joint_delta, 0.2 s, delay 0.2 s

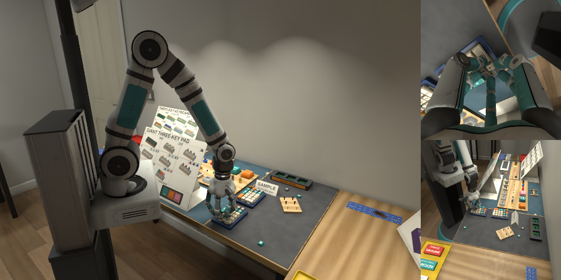R joints 4 14 138 -3 30 -128, 392 -31 51, -5 -3 -100, -60 80 1, 28, tips 0 -23 147, 20 -6 146, 13 18 147, -12 17 146, -25 -8 147. Torso joints 667. Base. Camera 135 -813 644, 26 90 -34, 96 -28 -2

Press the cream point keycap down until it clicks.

R500478500502523498499t500500500i500500500m499499499r501499500l504501499 B500500500
